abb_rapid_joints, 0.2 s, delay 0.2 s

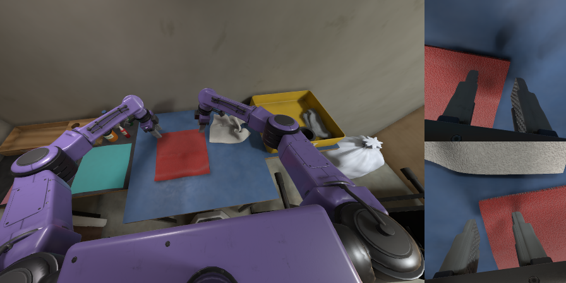R joints 74 8 92 49 -67 -85 -27, 614 -14 42, -1 23 -97, -100 -2 0, 41. L joints 76 36 88 64 -60 -84 -39, 612 219 41, 0 -21 -98, 100 2 -1, 42. Torso joints 792. Base. Head -8 58. Camera 118 -10 673, 53 -7 -85, -14 -99 0
T_ROB_R: MoveAbsJ [74.3,8.0,92.4,48.8,-66.7,-85.1,-27.4], vmax, fine, tool0;
T_ROB_R: g_MoveTo 41.2;
T_ROB_L: MoveAbsJ [76.3,35.9,88.3,63.9,-60.3,-84.4,-38.9], vmax, fine, tool0;
T_ROB_L: g_MoveTo 42.1;
Set_torso [791.7];
Set_base [0.0,0.0,0.0];
Set_head [-8.1,57.9];

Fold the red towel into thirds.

T_ROB_R: MoveAbsJ [72.5,6.3,91.3,45.4,-67.6,-82.2,-30.3], vmax, fine, tool0;
T_ROB_L: MoveAbsJ [74.3,34.7,87.3,61.6,-61.5,-81.2,-41.3], vmax, fine, tool0;
